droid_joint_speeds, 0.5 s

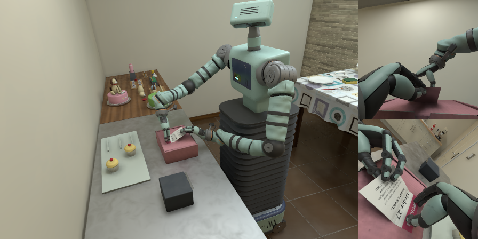R joints 58 15 -39 69 91 -83 -14, 527 33 85, 0 0 -100, 16 99 0, 30, tips 12 18 104, 18 60 105, 4 60 105. L joints 19 29 -63 102 71 68 -47, 439 35 103, 79 -59 -20, -50 -42 -76, 0, tips 13 -34 104, 17 -43 106, 3 -51 105. Torso joints 288. Base. Camera 698 1015 713, -21 -86 -47, -95 28 -9

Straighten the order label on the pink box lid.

[0.00, 0.00, 0.00, 0.00, 0.00, 0.00, 0.00, 0.62, 0.002, 0.001, 0.000, 0.000, 0.000, 0.000, -0.002, 0.001, -0.001, 0.01, 0.01, 0.01, 0.02, 0.03, -0.02, -0.01, 0.94, -0.003, 0.011, 0.001, 0.000, -0.018, 0.004, 0.000, -0.006, 0.000, 0.000, 0.000, 0.000, 0.000]
